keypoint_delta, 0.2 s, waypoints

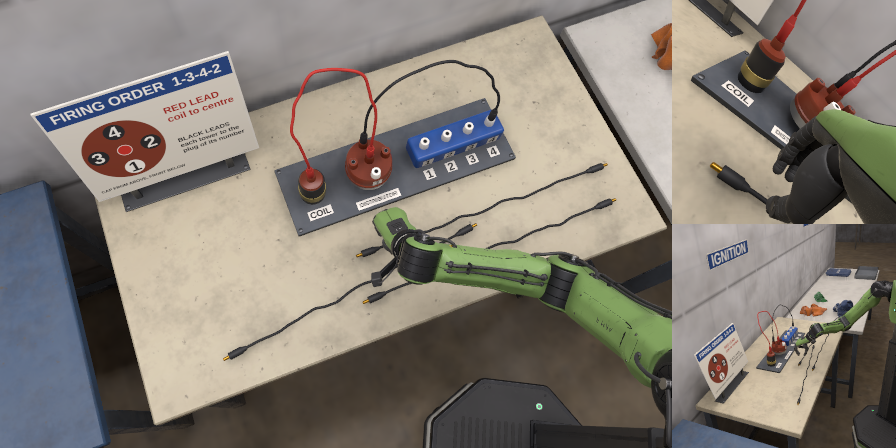R 106 1184 360, 7 100 3, -35 0 94, 24, tips 15 28 124, 24 66 126, 6 67 126, -10 40 66. Base. Camera 1242, 0 95 32, 100 0 0

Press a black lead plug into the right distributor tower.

R500499500499501504502501496t500500500i500501500m501500500r500500499 B500500500
